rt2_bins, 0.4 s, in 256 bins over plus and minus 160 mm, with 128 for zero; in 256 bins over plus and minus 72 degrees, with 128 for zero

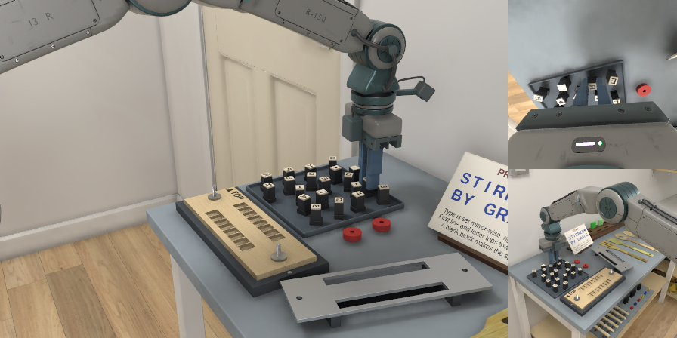R 749 52 33, -1 1 -100, -6 -100 0, 14. Base. Camera 283 -721 440, 30 87 -39, 94 -34 -5

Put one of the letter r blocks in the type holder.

0 116 126 166 128 128 146 254 128 128 128
